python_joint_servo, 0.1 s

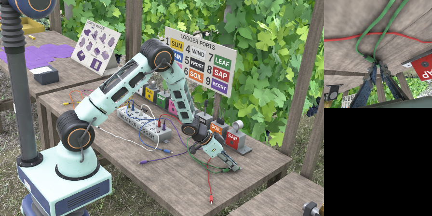R joints 16 46 4 111 -137 26 -26, 634 -211 23, 58 -40 -71, 57 82 -1, 12. Torso joints 367. Base. Camera -454 -942 922, 60 66 -45, 75 -65 5
arm.servo_j([0.276, 0.798, 0.071, 1.934, -2.398, 0.458, -0.458])
arm.gripper.move(0.012)
torso.move(0.367)
base.move(0.000, 0.000, 0.000)

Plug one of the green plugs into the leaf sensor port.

arm.servo_j([0.272, 0.788, 0.067, 1.938, -2.391, 0.452, -0.463])
arm.gripper.move(0.000)
